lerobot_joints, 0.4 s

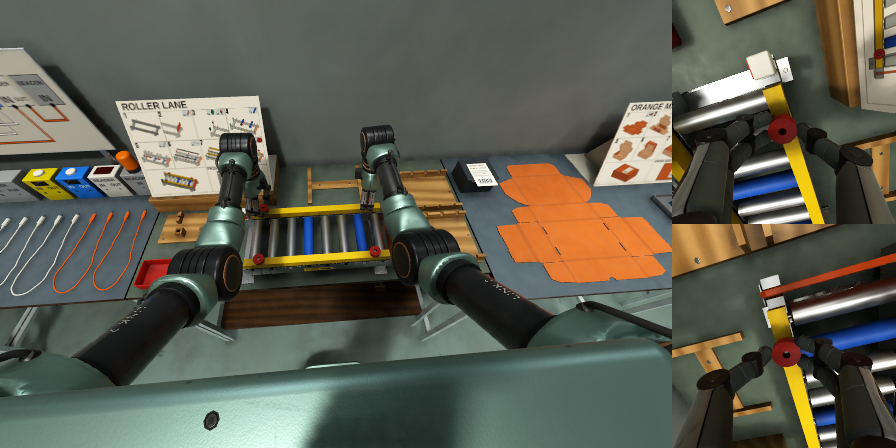R joints 44 -10 55 -7 -99 -162, 627 -148 104, 0 0 -100, -98 21 0, 25, tips 0 -21 146, 12 22 147, -12 21 147. L joints 43 -5 56 -4 -99 162, 629 188 103, 0 0 -100, 93 -36 0, 25, tips 0 21 146, 12 -21 147, -12 -20 147. Torso joints 891. Base. Camera 126 -6 731, 55 -5 -83, -8 -100 0
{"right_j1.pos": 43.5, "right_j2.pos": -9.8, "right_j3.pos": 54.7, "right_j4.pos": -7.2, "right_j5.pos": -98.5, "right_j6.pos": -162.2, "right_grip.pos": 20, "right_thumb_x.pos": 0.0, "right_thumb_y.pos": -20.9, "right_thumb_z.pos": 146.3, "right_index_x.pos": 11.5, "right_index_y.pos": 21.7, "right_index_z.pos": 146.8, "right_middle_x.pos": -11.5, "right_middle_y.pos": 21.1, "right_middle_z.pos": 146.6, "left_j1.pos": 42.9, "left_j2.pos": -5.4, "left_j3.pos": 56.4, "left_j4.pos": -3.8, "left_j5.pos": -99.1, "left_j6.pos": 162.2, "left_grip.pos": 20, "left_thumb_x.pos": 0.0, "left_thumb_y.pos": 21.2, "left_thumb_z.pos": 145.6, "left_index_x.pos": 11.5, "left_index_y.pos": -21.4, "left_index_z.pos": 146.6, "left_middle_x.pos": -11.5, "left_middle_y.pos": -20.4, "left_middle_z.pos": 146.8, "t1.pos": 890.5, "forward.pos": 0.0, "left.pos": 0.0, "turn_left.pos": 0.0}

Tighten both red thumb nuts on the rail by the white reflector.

{"right_j1.pos": 43.1, "right_j2.pos": -9.8, "right_j3.pos": 55.3, "right_j4.pos": -7.2, "right_j5.pos": -98.7, "right_j6.pos": -121.3, "right_grip.pos": 5, "right_thumb_x.pos": 0.0, "right_thumb_y.pos": 6.3, "right_thumb_z.pos": 133.1, "right_index_x.pos": 11.5, "right_index_y.pos": 0.9, "right_index_z.pos": 139.5, "right_middle_x.pos": -11.5, "right_middle_y.pos": 1.9, "right_middle_z.pos": 139.6, "left_j1.pos": 42.5, "left_j2.pos": -5.4, "left_j3.pos": 57.1, "left_j4.pos": -3.8, "left_j5.pos": -99.3, "left_j6.pos": 121.1, "left_grip.pos": 4, "left_thumb_x.pos": 0.0, "left_thumb_y.pos": -12.1, "left_thumb_z.pos": 126.9, "left_index_x.pos": 11.5, "left_index_y.pos": 6.3, "left_index_z.pos": 134.5, "left_middle_x.pos": -11.5, "left_middle_y.pos": 6.0, "left_middle_z.pos": 134.6, "t1.pos": 890.5, "forward.pos": -0.1, "left.pos": 0.0, "turn_left.pos": 0.0}
